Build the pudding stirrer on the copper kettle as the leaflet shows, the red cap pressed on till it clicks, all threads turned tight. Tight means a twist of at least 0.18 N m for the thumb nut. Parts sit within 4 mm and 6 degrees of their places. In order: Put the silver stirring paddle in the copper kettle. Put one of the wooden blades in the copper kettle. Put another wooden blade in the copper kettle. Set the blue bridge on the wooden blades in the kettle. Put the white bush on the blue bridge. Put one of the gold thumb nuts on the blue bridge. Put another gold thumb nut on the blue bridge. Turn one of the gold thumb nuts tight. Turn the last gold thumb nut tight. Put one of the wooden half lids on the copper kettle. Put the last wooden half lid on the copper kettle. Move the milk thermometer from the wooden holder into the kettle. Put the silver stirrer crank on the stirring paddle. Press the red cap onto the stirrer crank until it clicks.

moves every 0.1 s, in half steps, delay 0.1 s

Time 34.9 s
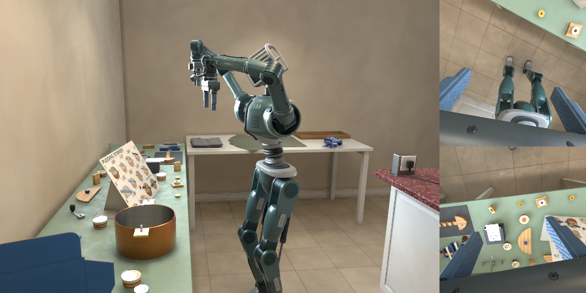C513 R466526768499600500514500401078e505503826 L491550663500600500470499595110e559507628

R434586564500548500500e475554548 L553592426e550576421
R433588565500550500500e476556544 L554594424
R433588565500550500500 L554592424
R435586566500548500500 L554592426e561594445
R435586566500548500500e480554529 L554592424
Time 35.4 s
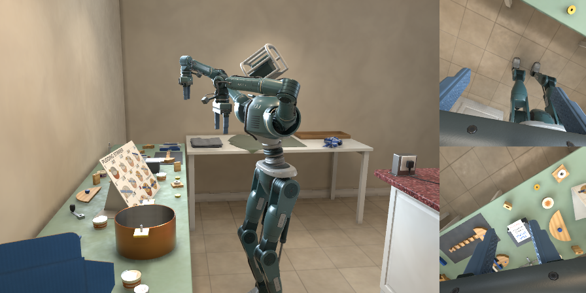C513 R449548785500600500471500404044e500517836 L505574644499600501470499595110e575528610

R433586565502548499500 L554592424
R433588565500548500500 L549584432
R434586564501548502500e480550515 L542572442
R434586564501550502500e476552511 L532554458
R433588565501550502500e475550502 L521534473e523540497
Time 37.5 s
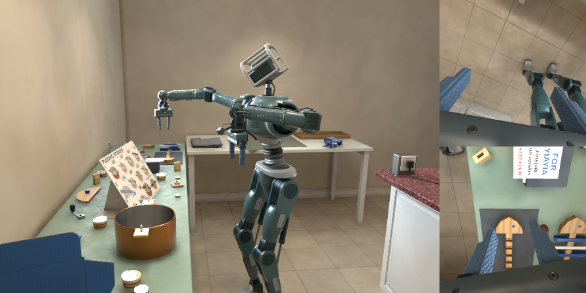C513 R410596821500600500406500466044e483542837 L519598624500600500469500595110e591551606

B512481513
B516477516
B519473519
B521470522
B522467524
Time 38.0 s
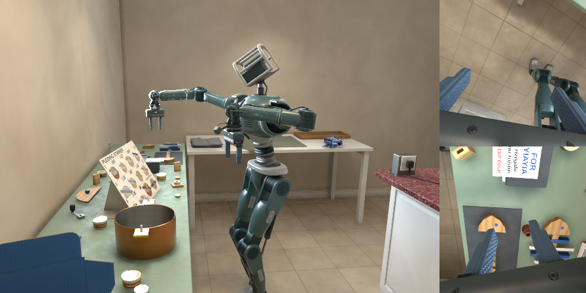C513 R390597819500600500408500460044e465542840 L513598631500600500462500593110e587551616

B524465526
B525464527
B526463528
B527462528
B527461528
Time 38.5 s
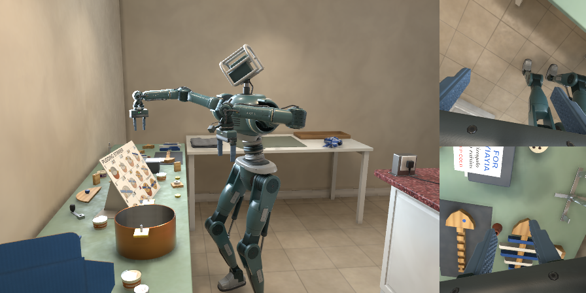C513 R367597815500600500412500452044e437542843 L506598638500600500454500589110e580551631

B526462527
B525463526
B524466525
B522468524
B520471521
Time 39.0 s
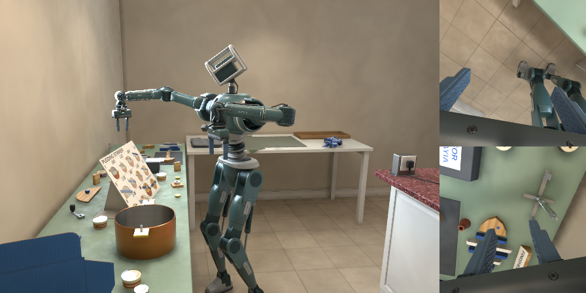C513 R342597808500600500417500444044e409542843 L497598646500600500446500584110e572551646

B517474518
B515478516
B512483513
B509488510
B505492506
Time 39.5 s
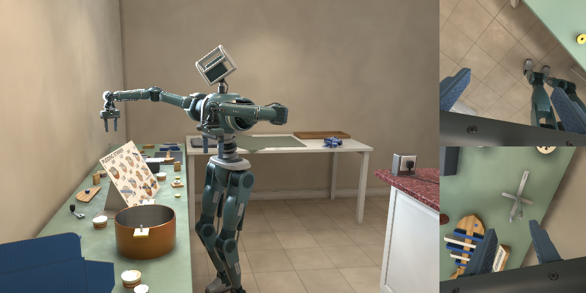C513 R328597803500600500421500439044e394542841 L492598650500600500441500581110e567551654

hold
hold
hold
hold
hold
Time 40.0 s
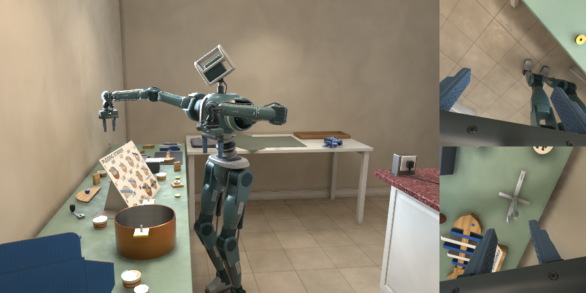C513 R328597803500600500421500439044e393542841 L492598650500600500441500581110e566551654

hold
R500508502
R500520504
R499536508
R499546510500502500500
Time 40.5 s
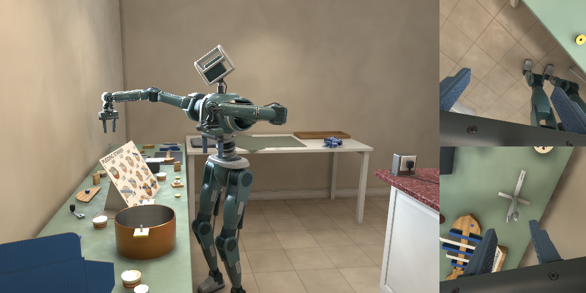C513 R328600804500600500421500439044e392543842 L492598650500600500441500581110e566551654

R499540508
R499526506
R500512502
hold
R500500500
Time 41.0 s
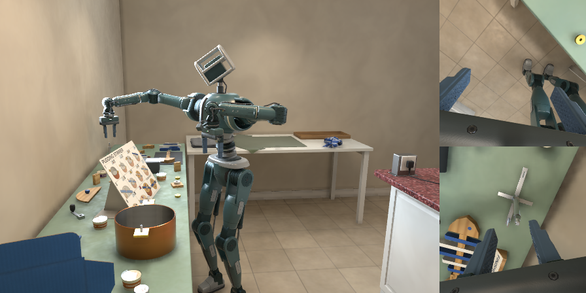C513 R327607805500600500420500440044e392545843 L492598650500600500441500581110e566551654

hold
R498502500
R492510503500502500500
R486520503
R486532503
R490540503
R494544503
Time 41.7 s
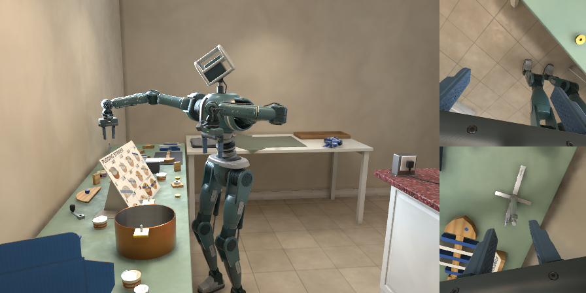C513 R325612806500600500420500441044e391548840 L492598650500600500441500581110e566551654

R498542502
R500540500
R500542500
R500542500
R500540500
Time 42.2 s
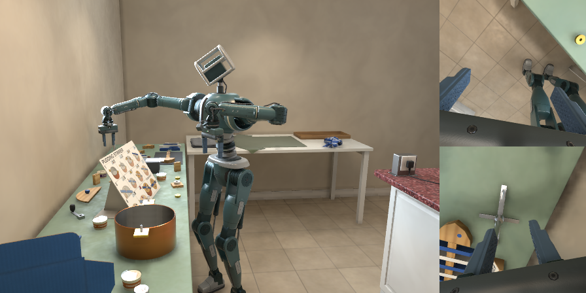C513 R325623806500600500420500441044e390553839 L492598650500600500441500581110e566551654

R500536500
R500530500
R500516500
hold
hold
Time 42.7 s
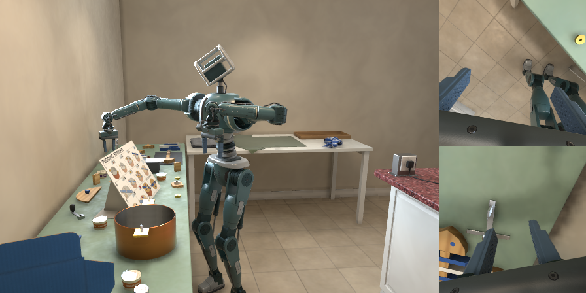C513 R325630806500600500420500441044e390555838 L492598650500600500441500581110e566551654

R500488500
R500474500
R500454500e502476504
R500438500
R500426498
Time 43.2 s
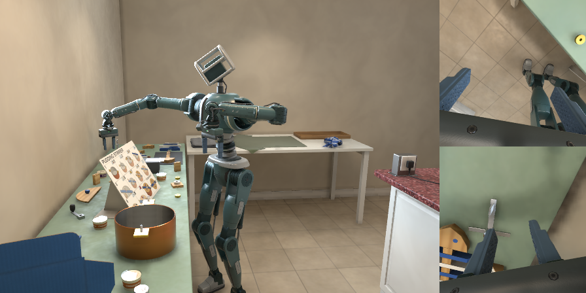C513 R325623806500600500420500441044e390551840 L492598650500600500441500581110e566551654

R500424500
R500426500
R500430500
R500446500
R500464500
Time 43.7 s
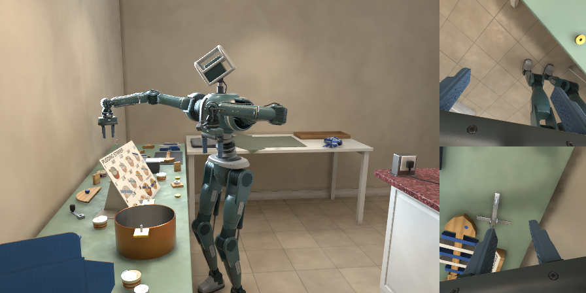C513 R325604806500600500420500441044e392545841 L492598650500600500441500581110e566551654

R500484500
hold
hold
R501504510500504500500
R506508525500506500500
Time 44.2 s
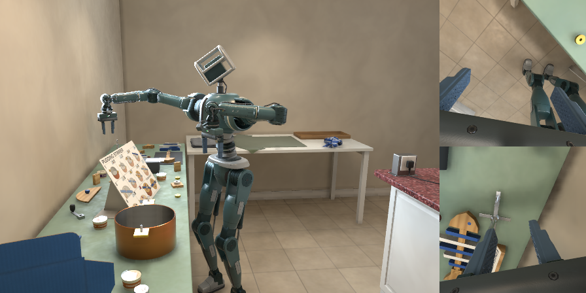C513 R325601807500600500419500441044e392544841 L492598650500600500441500581110e566551654

R513518553500510500500
R521524574500514500500
R525528588500516500500
R522526584500514500500
R516520563500512498500
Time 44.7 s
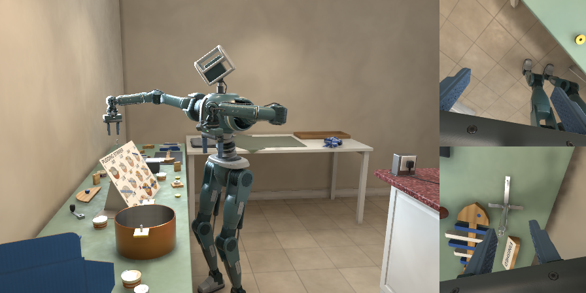C513 R330607825500600500413500451044e398549856 L492598650500600500441500581110e566551654

R510512539500508498500
R506506518
hold
hold
hold
R498510500
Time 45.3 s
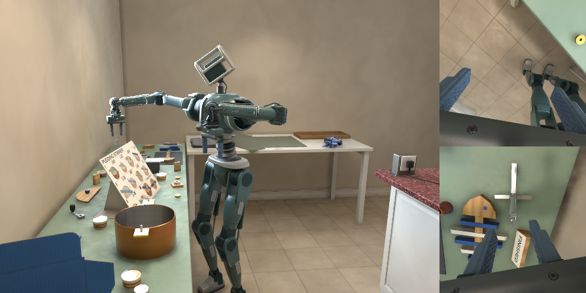C513 R331609830500600500411500454044e400550859 L492598650500600500441500581110e566551654

R498520500
R500532502
R500536500
R500538500
R500538500
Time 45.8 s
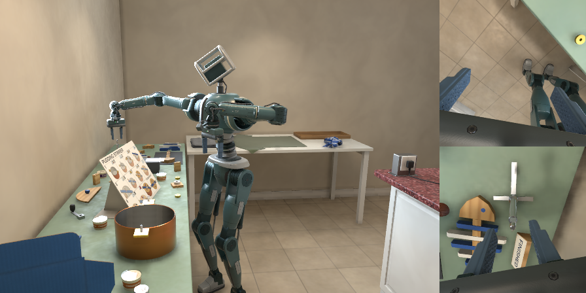C513 R331616830501600500411500454044e400552859 L492598650500600500441500581110e566551654

R500538500
R500538500
R500538500500498502500
R500536502
R500532502500500500500
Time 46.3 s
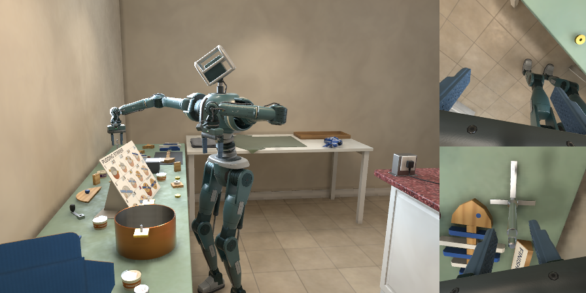C513 R331626830500600500412500453044e399554858 L492598650500600500441500581110e566551654

R500526500
hold
R500504500
R500500500
hold
R500500500500500500460
R500500500500500500460
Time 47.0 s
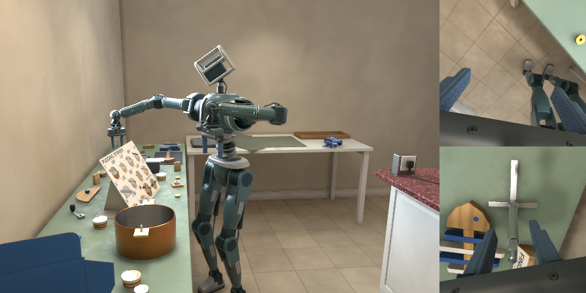C513 R331630830500600500411500454044e398555857 L492598650500600500441500581110e566551654

R500500500500500500460
R500500500500500500465
hold
hold
hold
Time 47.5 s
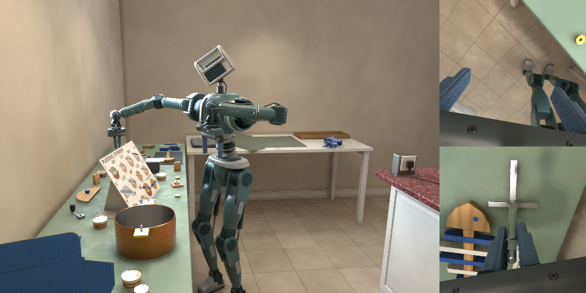C513 R331630830500600500411500454014e398555857 L492598650500600500441500581110e566551654

hold
R500498500
R500486500
R500468500
R500438498
R501412494500502500500
R508396483500508500500
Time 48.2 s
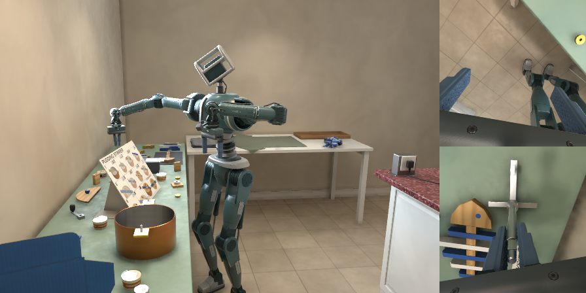C513 R331621830500600500411500454013e400553859 L492598650500600500441500581110e566551654

R515392470500516500500
R527398451500528500500
R538406432500538500500
R546414419500546502500
R550418413500550500500
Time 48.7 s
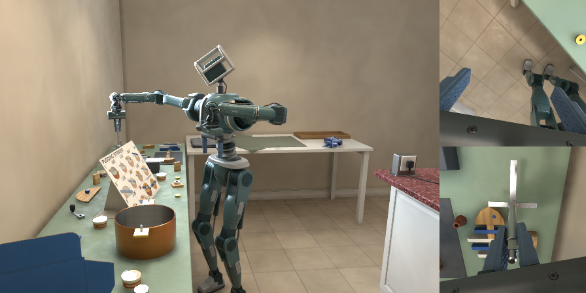C513 R338596819500600501403500475013e400547859 L492598650500600500441500581110e566551654

R551420409500552500500e492464475
R551420409500554500500e491456467
R551420409500554500500e490454461
R552420411500554500500e490454455
R551420409500554500500e491450449
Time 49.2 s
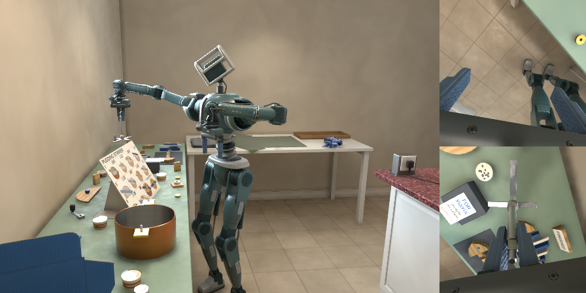C513 R351575796500600501402500522013e398536850 L492598650500600500441500581110e566550654

R550424413500552500500e495450444
R545432423500544500500e497454446
R536444436500538500500e500462454
R526460457500528500500e501472468
R516476474500516500500e502482480
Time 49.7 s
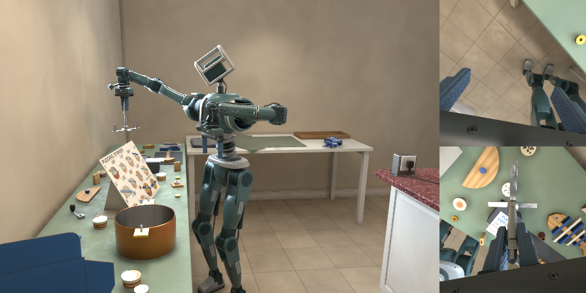C513 R362558776501600501419500559013e397526837 L492598650500600500441500581110e566550654

R507488487500508500500
hold
hold
hold
B501502503
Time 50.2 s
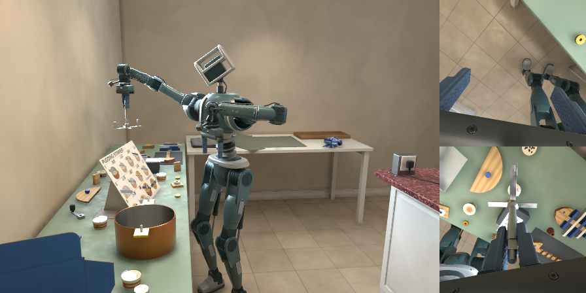C513 R364556774501600501422500563013e397525836 L492598650500600500441500581110e566550654

B505507513
B510514528
B516521544
B520527556
B524532566
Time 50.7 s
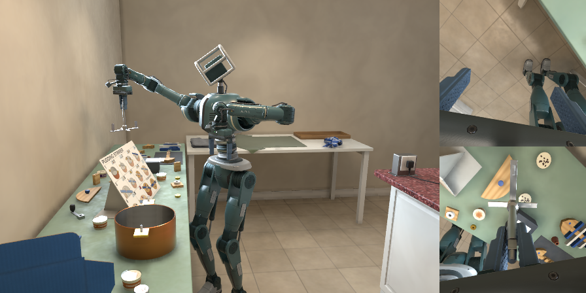C513 R365556747501600501415500553013e391525813 L507598639500600500432500574110e580550652

B526536572
B527537576
B526537575
B525535571
B522532564
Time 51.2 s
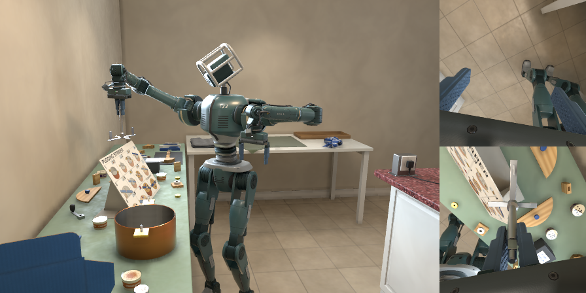C513 R380556687501600502404500529013e388525758 L545598620500600500415500553110e612550652

B519527555
B515520542
B510513528
B505506513
B505501509
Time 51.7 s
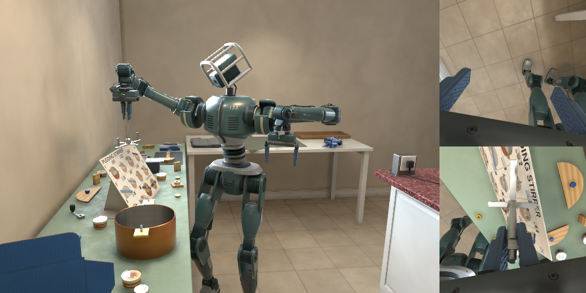C513 R394556659500600502401500516013e392525730 L566598615500600500409500541110e629550656

B511501518
B520503534
B528505549
B535507560
B540508569
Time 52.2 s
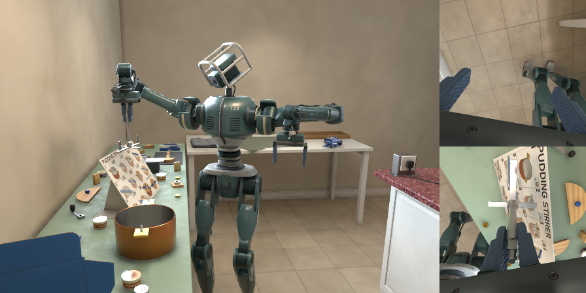C513 R402556633500600501400500503013e391525703 L578598612500600500404500529110e635550661

B543509574
B544509576
B544509574
B541508570
B536507562
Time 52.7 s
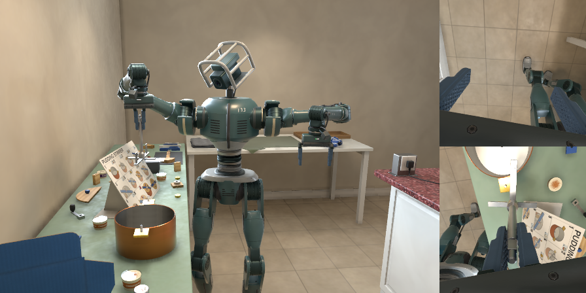C513 R429556583500600502403500476013e400525648 L605598610500600500400500503110e647550672

B529506551
B521504537
B513502523
hold
hold
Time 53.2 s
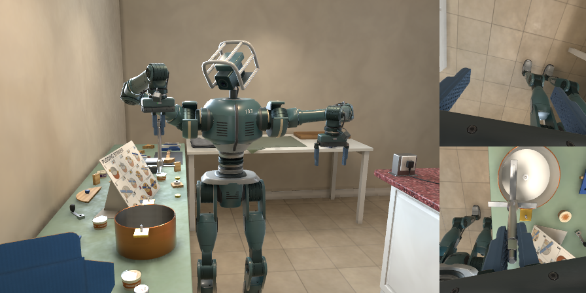C513 R446556564499600502406500465013e409525624 L617598611500600500400500490110e651550678

hold
hold
hold
hold
hold
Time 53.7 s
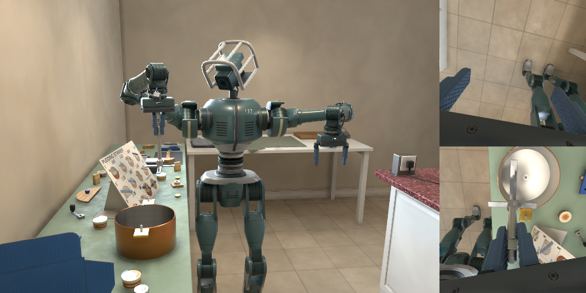C513 R445556564500600501406500465013e408525625 L617598612500600500400500491110e651550678

R495510496
R490524490
R479552481
R468572474
R460594465
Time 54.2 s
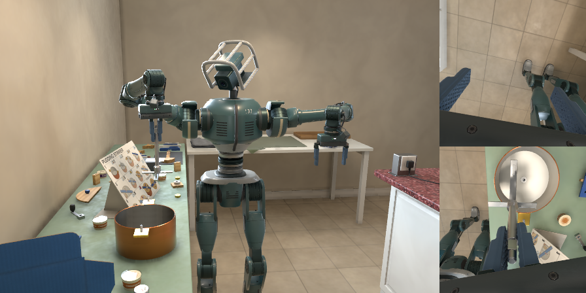C513 R441566561500600501406500465013e406529624 L617598612500600500400500491110e651550678

R457604462500502500500
R462606466
R470600472e496532491
R481588484e495528494
R494580495e495524496
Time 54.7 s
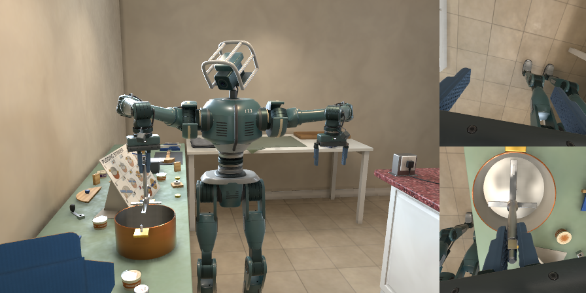C513 R432593552500600501406500466013e404539621 L617598612500600500400500491110e651551678

R500574500
R498572501
R500572503
R501570502
R501554502
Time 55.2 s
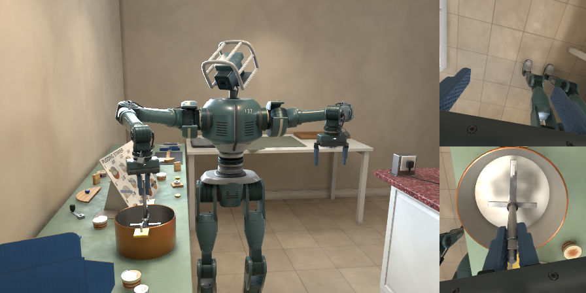C513 R432613552500600501406500466013e403546620 L617598612500600500400500491110e651550678

R500536500
R501516502
R500504500
hold
hold
R500506503
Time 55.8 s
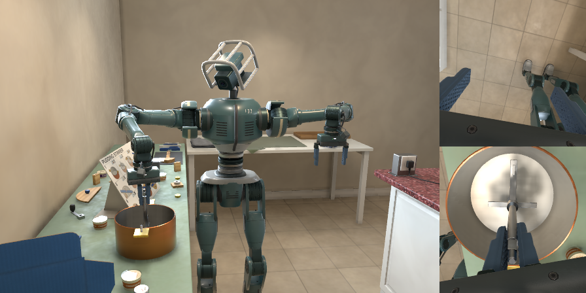C513 R432618552500600501406500466013e404548619 L617598612500600500400500491110e651550678

R501514504497498500500
R499518506
R500518503500500500500
R500516500
R500514500
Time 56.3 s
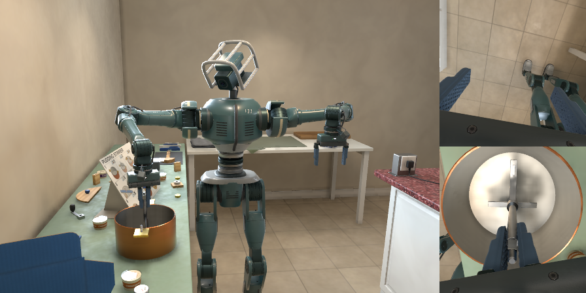C513 R432622553500600501406500465013e403550620 L617598612500600500400500491110e651550678

hold
hold
R500498500
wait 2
R500504500
R500512500
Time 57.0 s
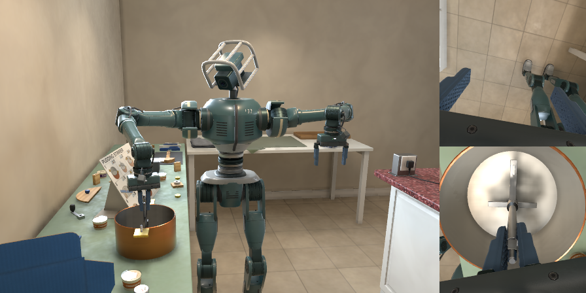C513 R432624553500600501406500465013e403550619 L617598612500600500400500491110e651550678

R500516500
R500516500
hold
R501502502
hold
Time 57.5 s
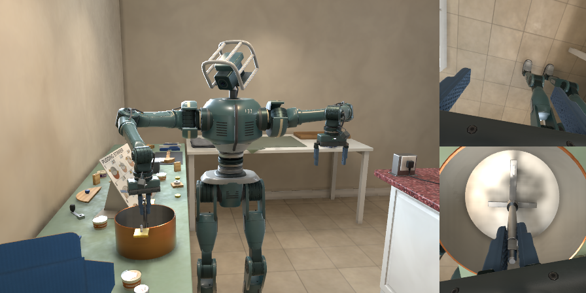C513 R432627553500600501406500465013e403552619 L617598612500600500400500491110e651550678

hold
R500502500500500500520
hold
hold
hold
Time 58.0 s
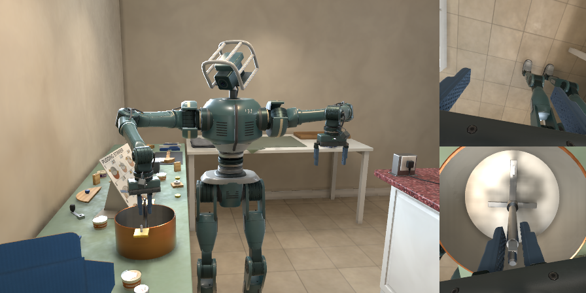C513 R432628553500600500406500465030e403552619 L617598612500600500400500491110e651550678

R500498500
R500486500
R500470500e500484503
R500444500e498476507
R500422500e495472511
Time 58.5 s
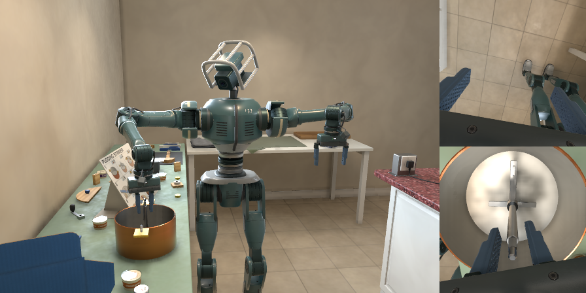C513 R432624553499600500406500465033e403549620 L617598612500600500400500491110e651550678

R492404503500502500500e492470516
R479400508500504500500e488468524
R451404518500512500500e479474533
R430412526500516500500e470482547
R424424528500518500500
